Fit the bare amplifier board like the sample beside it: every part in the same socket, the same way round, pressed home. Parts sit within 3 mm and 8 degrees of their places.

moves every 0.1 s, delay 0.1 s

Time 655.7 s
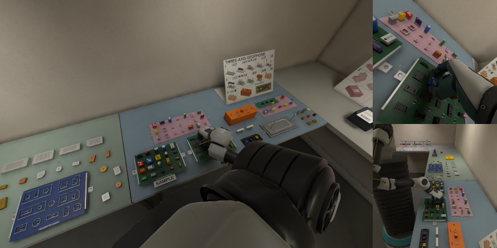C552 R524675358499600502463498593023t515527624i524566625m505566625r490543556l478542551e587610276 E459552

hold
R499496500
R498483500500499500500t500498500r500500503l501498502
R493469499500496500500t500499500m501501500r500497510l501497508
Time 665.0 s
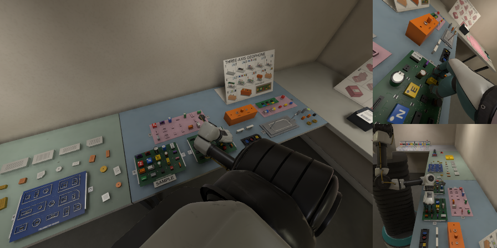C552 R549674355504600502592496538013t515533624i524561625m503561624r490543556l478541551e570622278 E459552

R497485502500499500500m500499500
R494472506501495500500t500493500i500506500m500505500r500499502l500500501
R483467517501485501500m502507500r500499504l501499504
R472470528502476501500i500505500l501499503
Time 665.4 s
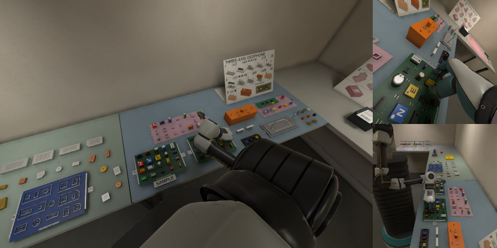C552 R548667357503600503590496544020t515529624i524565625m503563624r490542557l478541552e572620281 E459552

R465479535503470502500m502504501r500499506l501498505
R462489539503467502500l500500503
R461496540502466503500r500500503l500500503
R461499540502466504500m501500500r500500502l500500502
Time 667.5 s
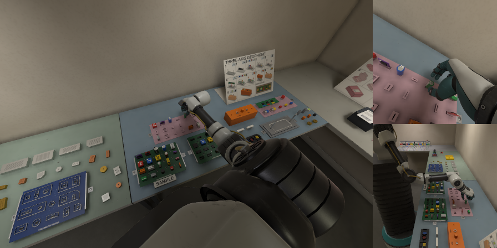C552 R499669408483598497464497593028t515525624i524568625m506568625r490541566l479539559e544616312 E459552

hold
R500506499500499499500
R500513499
R500513499500499500500
R500507499t500504500i500496500m500495500
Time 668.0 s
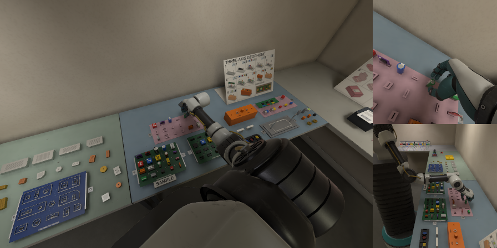C552 R499672408483599496463497593028t515525624i524568625m506568625r490541566l479539559e543616312 E459552

R500502499
Ri500496500m500495500
Rt500503500i500496500m500495500
Rt500503500i500496500m500495500
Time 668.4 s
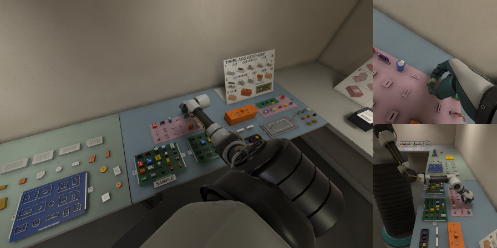C552 R500674408483598496463497593019t515529624i524564625m506563625r490541566l479539559e542616312 E459552

Ri500496500m500495500
Rt500503500i500495500m500495500
Rt500499500i500495500m500499500
Rt500501500i499500500m500499499
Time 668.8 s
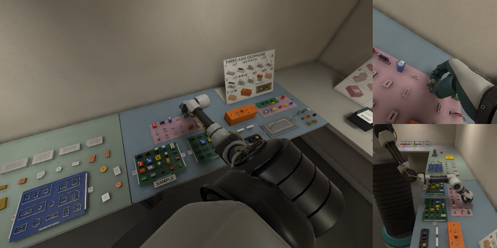C552 R499674408483598497463497593013t515531624i524559626m507558626r490541566l479539559e542616312 E459552

Rt501507498i499499499m500497498r500500499l500500499
Rt501509498i499498499r500500497l500500497
hold
Ri499496499m499495499r500500497l501500498
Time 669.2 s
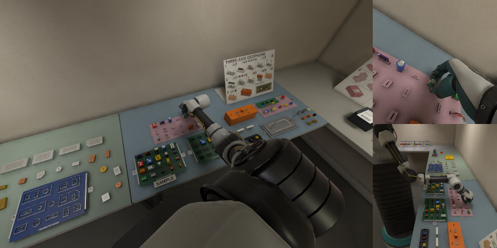C552 R499674408483598496463497593011t515532624i524559625m507558625r490541564l479540557e542616312 E459552

Rm499495498r500500497l501501498
R499497499l500500498
R499493498m500496498r499500497l500500498
R501487496500498500500l500500498
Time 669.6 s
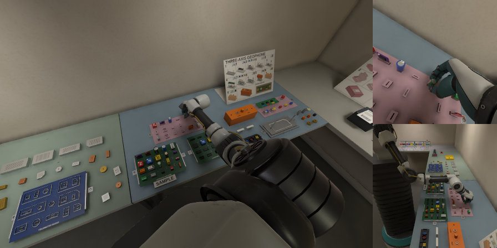C552 R499674408483598496463497593011t515532624i523559626m506557625r491541561l479540555e542616312 E459552

R509481487500491500500r500501497l500501498
R518477476500481500500
R527476464500471500500
R531478456500465500500t501509497i499495498m500495498r500501499l500501499
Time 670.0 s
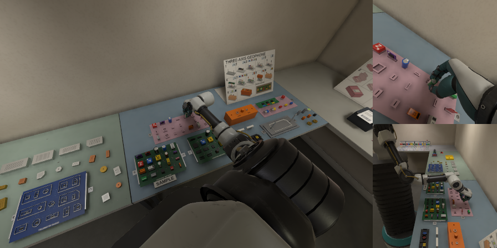C552 R505666401484599493446497584011t515532624i523559626m506557625r490541557l479541552e561612310 E459552

R532481452500462501500t501510497
R532483451499461501500r499501499l500501499
R532485451499461500500r499501499
R532487451499461500500
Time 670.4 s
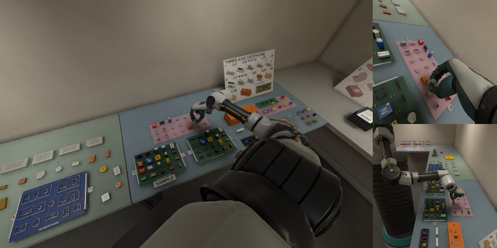C552 R518659381490599487409497542011t515532624i523559625m507557625r490542557l478542551e585589312 E459552

R533491451499460500500t500510497
R532496452499461501500
R530507455499464501500
R526518461499470500500
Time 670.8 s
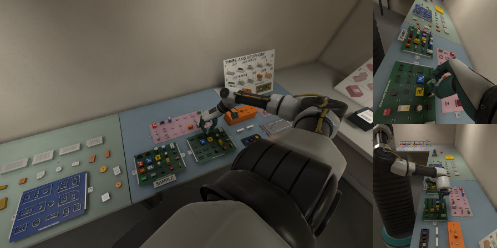C552 R533658360499599483401497486011t514532624i523559625m507557625r490543556l478542551e592571316 E459552

R516524476499481500500
R507523490499492500500
R501514497
R499504498500499499500t501506498i500496499m499496498
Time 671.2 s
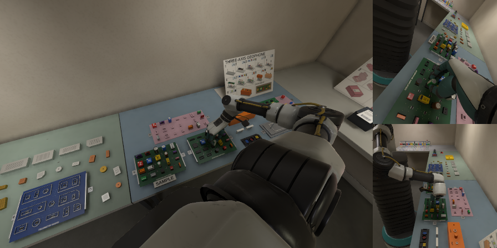C552 R539668352503598483407496464011t514532624i523559625m507557625r490543556l478542551e590583311 E459552

hold
hold
R499500501500502500500m500497499
R498501502500504500500
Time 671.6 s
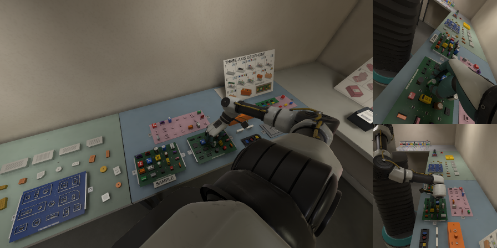C552 R539668351504598483407497463011t514532624i524559625m506557625r490543556l478542551e590583310 E459552

hold
R499500500
R499502499
R499504499
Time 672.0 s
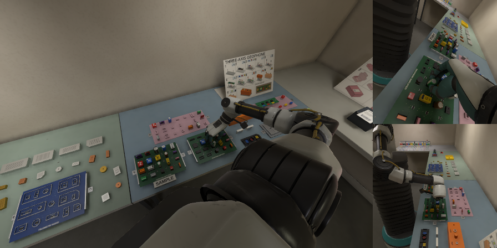C552 R538669352503598483406497466011t514532624i524559625m506557625r490543556l478542551e590584310 E459552

hold
R500502499t500508499m500497499
Rt500509498i499495498m500496498
Rt500510498
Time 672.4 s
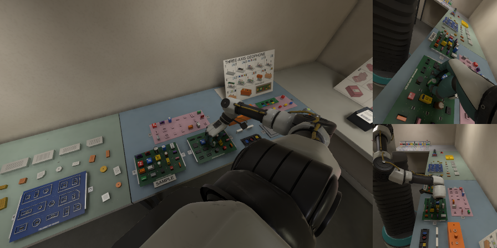C552 R538670352503598483406497466010t515533624i524559625m506557625r490543556l478542551e590586310 E459552

Rt501512497i498493498m500494498
R499504499t502520493i498490496m499491496
R499506498t502523491i497488495m499489495
R500508498t502523491i497487495
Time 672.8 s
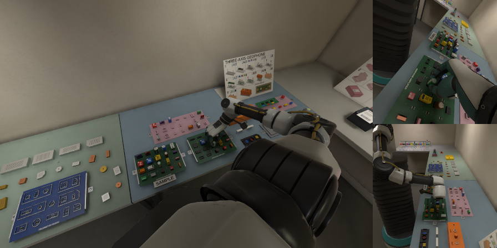C552 R538670352503598483406497466009t515534623i524559625m506556625r490543556l478542551e589586310 E459552

R500510499i497486495m500489495
R501511499t503521492i498486495m500488494
R502512498
R502512498
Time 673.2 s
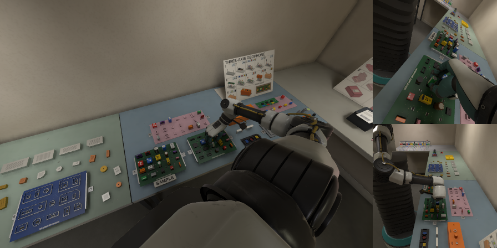C551 R538671353503598483406497466007t516538622i526562626m505557625r490543556l478542551e589589310 E459552

hold
hold
hold
R501504498t500515495i495485495m500490495
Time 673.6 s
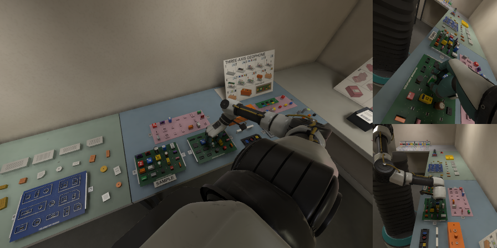C552 R538672353502598483406496466005t517539622i527563626m505555625r490543556l478542551e588589309 E459552

R501501498t500514496m500491496
R500501498t500513496i496486496
Rt500512496m501492496
R500502498
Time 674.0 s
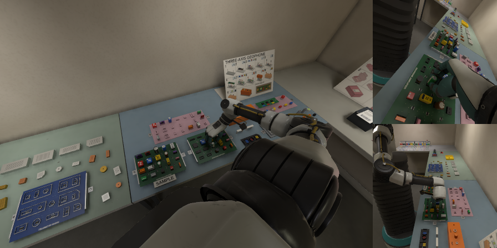C552 R538672353503598483406496466006t517538622i526563626m505555625r490543556l478542551e589588309 E459552

Ri496487496
Rt500511496i496487496
R502502498498500502500m500493496
R503502499497500505500
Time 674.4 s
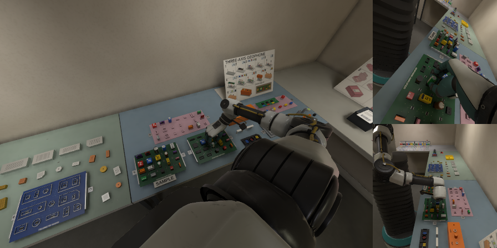C552 R538672353501598482406495466007t517538622i526563626m506555625r490543556l478542551e588589309 E459552

R503502499497500507500
R503502499497500507500
R503502499497501506500
R503502498497500506500
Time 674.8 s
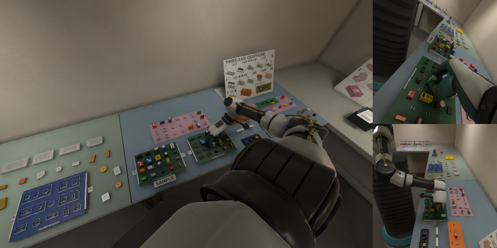C552 R539672353491597478407484467007t517538622i526563626m506555625r490543556l478542551e587590310 E459552

hold
R500502498t499511496i497488496
hold
hold
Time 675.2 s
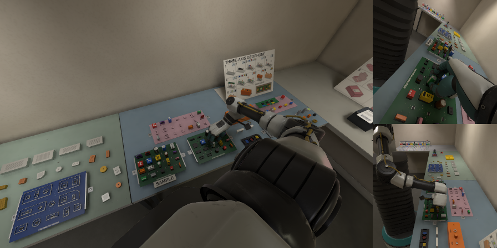C552 R539672353488596477408480467006t517538622i526563626m506555625r490543556l478542551e586592310 E459552

R500503498t500518493i496484495m499489494
R501504498501501500500t500521491i496483494m499488493
R502505496506501502500i496482494
R503506494511500504500m500491495
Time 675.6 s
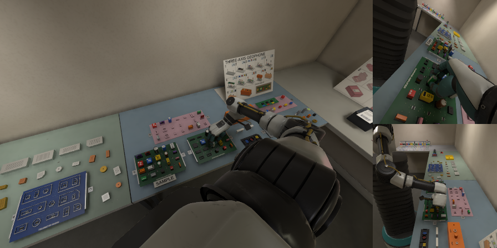C552 R539672353486597480408480467000t516541621i526565627m505548621r490543556l478542551e587590310 E459552

R501506496509500503500i495478493m501500501
R499505499503500501500t502516493i495479493m500497499
R498506501495500498500
R498506503488500495500
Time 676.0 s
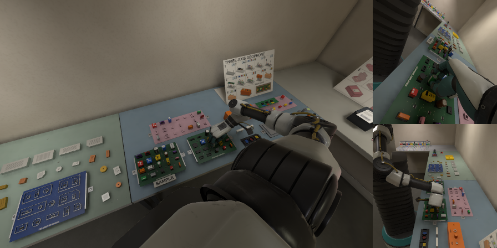C552 R540673353484597484408480466000t516542621i527564627m505547621r490543556l478542551e588588309 E459552

R497506505485500493500
R496507504486500493500
R496506502492500496500
hold
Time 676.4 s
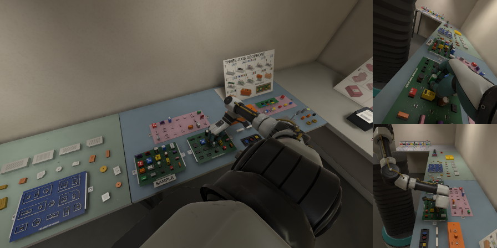C551 R540674354492594466407481469000t517542621i528564627m505546620r490543556l478542551e578598312 E459552

R498505498506500502500
R499505496513500504500
R500504494515501506500
R500504493513501505500
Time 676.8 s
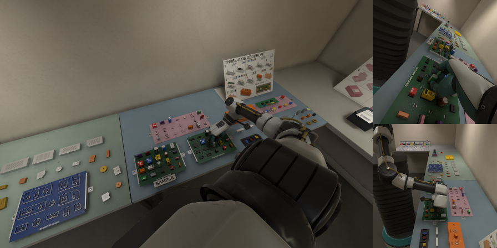C552 R540674354488597477408480466000t517542620i528564627m505546620r490543556l478542551e583595310 E459552

R498505497503500501500
R497505500493500497500
R496505500493500497500
R496505499497500498500
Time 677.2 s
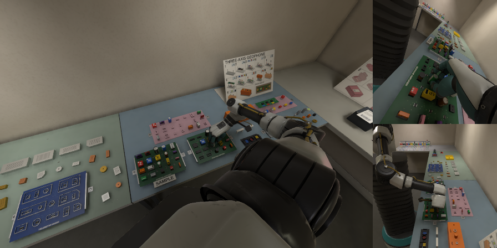C552 R540674354487597477408480467000t516542620i528564627m505546620r490543556l478542551e585593310 E459552

hold
hold
R498502499t501514494i494482493m500499499
R499499499t501510497i495487496m500499500
Rt500503499i498495499m500499500
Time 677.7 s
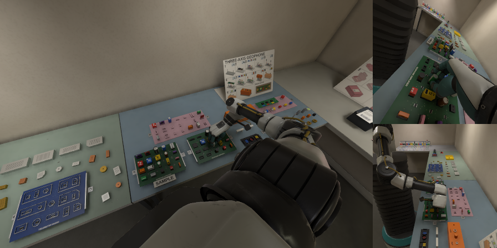C552 R540674353488596476408480467000t516543620i527564627m505546620r490543556l478542551e584593310 E459552

Rt500499500i501500500m500501500
Rt500497500i501502500m500503500
Rt500495500i500504499m500505500
Rt499486502i498506498m500517503r500499502l501498503
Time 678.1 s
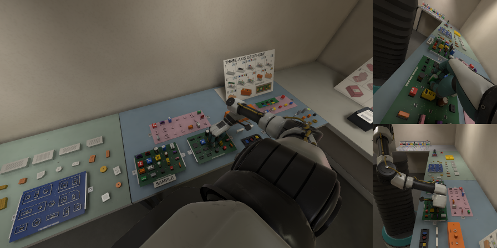C552 R540674353488596476408481467002t517540621i528567627m505547620r490543556l478542551e585593309 E459552

Rt499487503i496503499m501522505r500498506l500499503
Rt498488504i497500500m501523505r500499504l501498505
Rt498488503i498497500m502514503l500499503
Rt498488503m501501501r500500502
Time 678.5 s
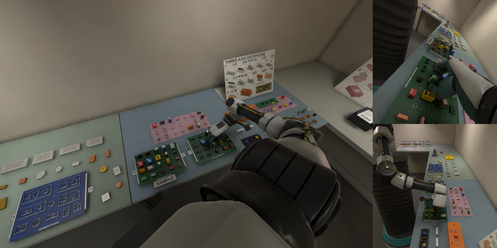C552 R539674353488596476408480467024t516532623i525570626m506571625r490541561l478540555e585593309 E459552

Rt499488502m500495500l500500502
Rt499487502r500500502
R503500500501500499500t499487501r500500502
R502500500501500497500t498486501r500500502l501500502
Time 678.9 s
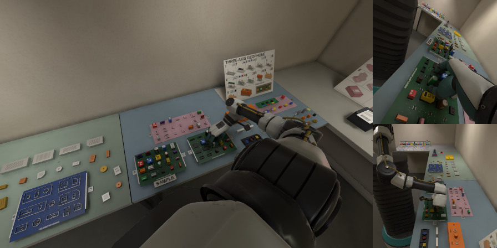C552 R539673353488597477408481467024t516529624i524568625m506568625r490541563l478540558e586593310 E459552

R502500499501499496500r500500502
R501499499502499496500t498486501
R501499500502499496500r500499501
R501498500502499496500r500499501
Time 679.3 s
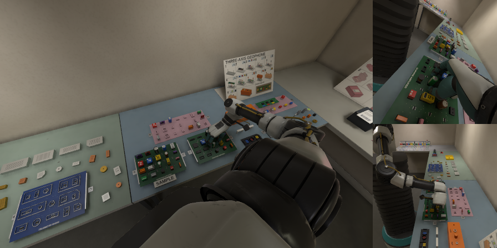C552 R539673353493598479407486465027t515526625i524568625m506568625r490541565l479540559e587592309 E459552

R500498500502499496500
R500498499502499496500
R499499499502500496500t500493500
R499499499501500496500t500495500
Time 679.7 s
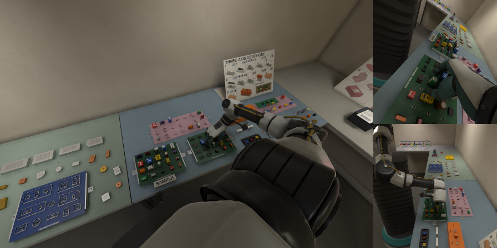C552 R538673352499598481407492464033t514521625i524568625m506568625r490540566l479540559e587591309 E459552

R499498499501499496500t501497500
R500496499t501499500
R500493500t501500500
R500490499t501502500
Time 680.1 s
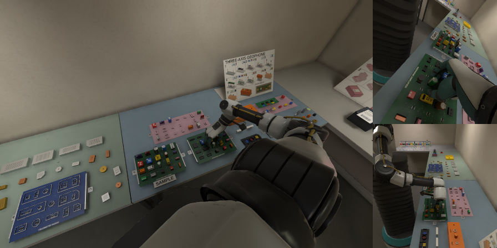C552 R538673352503598482407497463034t515519625i524568625m506568625r490540566l479540559e588590309 E459552

R501486498501500500500t500505500
R501483498504500502500t500506500
R501482497507500503500
R501486497510501505500
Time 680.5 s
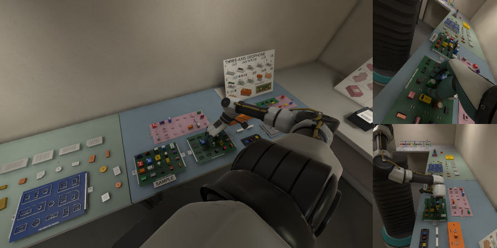C552 R539667352502599487407497463029t515524625i524568625m506568625r490540566l479540559e593574313 E459552

R500492497510501505500
R499497498507500503500
hold
hold
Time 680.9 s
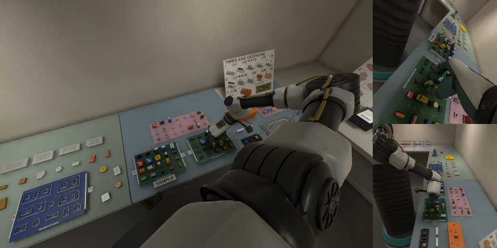C552 R539665352497600498407496463028t515525625i524568625m506568625r490540566l479540559e591559320 E459552

hold
R500498499
hold
hold
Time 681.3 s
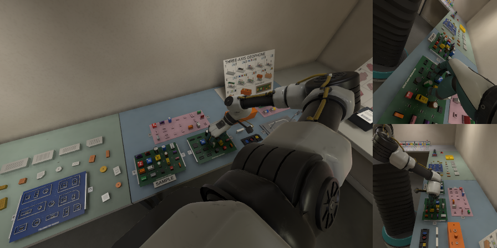C552 R539665352496600499407496463028t515525625i524568625m506568625r490540566l479540559e591559320 E459552

R499499499
R499500499t500506500i499494500m500495500
hold
Rt500506500i500494500m500495500
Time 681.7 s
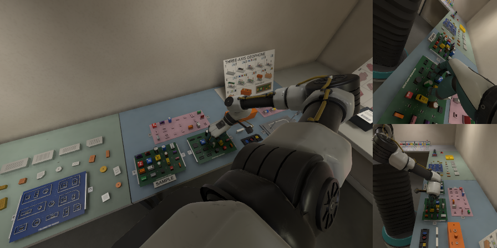C552 R539665352496600498407496463022t515528625i524565626m506565625r490540566l479540559e592560319 E459552

Rt500506500i500494500m500495500
Rt500506500i500494500m500495500
Rt500505500i500495500m500495500
Rt500506498i500497499m500498499
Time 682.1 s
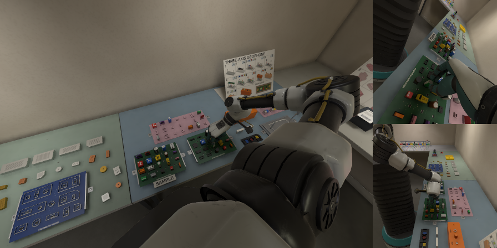C552 R539665352496600498407496463010t515534625i524559626m506560625r490540566l479540559e592560319 E459552

Rt501513495i499493497m500494497r500500498l500500498
Rt499500500i500499500m500499500r500501500l500499500
R499499499t499496501i500502501m500500501r500500501
R499500499t500495502r500500501
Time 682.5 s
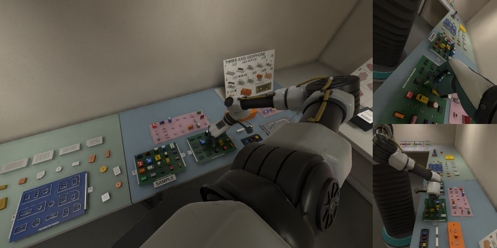C552 R539665352496600498407496463000t515541623i523554625m506555624r490540565l478539559e592561318 E459552

R500502499
R500503499
R500505499
R501507500
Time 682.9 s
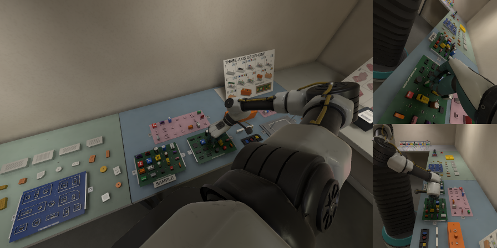C552 R539667352496600498407496463003t515538625i523556625m506555624r490540566l478539559e593564317 E459552

R502510501
R502511501m501502503
Rm501503504
Rt500503499m500505504
